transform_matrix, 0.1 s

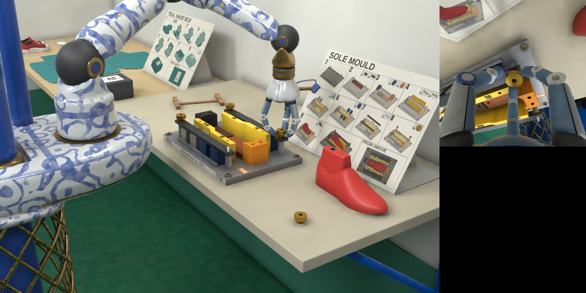R 570 -110 914, 0 0 -100, -82 -57 0, 38, tips 0 -27 146, 23 14 147, -23 14 146. Base. Camera -317 -1254 1487, 47 79 -40, 85 -52 -1
matrix: 0.572 -0.820 -0.001 0.570 -0.820 -0.572 -0.002 -0.110 0.001 0.002 -1.000 0.914; gripper: 0.038; thumb: 0.000 -0.027 0.146; index: 0.023 0.014 0.147; middle: -0.023 0.014 0.146
base: 0.000 0.000 0.000

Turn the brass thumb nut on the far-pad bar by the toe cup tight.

matrix: 0.898 -0.440 0.000 0.570 -0.440 -0.898 -0.002 -0.110 0.001 0.002 -1.000 0.913; gripper: 0.039; thumb: 0.000 -0.028 0.146; index: 0.023 0.014 0.146
